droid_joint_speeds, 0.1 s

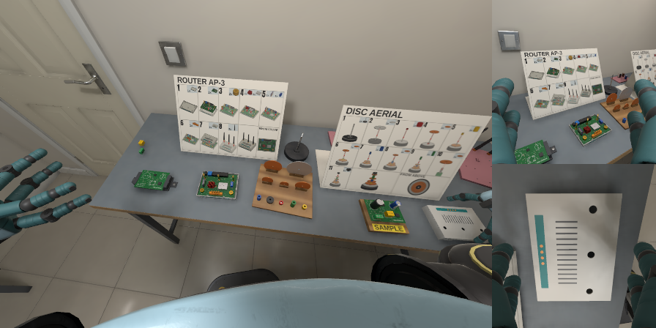R joints 48 106 -90 72 -70 55 -27, 203 -725 915, -3 -10 -99, -98 21 1, 112, tips 19 -66 131, 19 66 131, -19 66 131, -19 -66 131. L joints -27 16 59 140 -64 77 -134, 338 301 1181, 71 -70 -7, -70 -71 7, 112, tips 19 66 131, 19 -66 131, -19 -66 131, -19 66 131. Torso joints 767. Base. Camera 122 -12 1457, 58 -8 -81, -14 -99 0

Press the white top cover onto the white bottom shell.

[-0.06, -0.20, -0.22, -0.15, 0.16, -0.25, -0.07, 0.00, 0.000, 0.000, 0.000, 0.000, 0.000, 0.000, 0.000, 0.000, 0.000, 0.000, 0.000, 0.000, 0.00, 0.00, 0.01, 0.00, 0.01, 0.00, 0.00, 0.00, 0.000, 0.000, 0.000, 0.000, 0.000, 0.000, 0.000, 0.000, 0.000, 0.000, 0.000, 0.000, 0.000, 0.000, 0.000, 0.00]
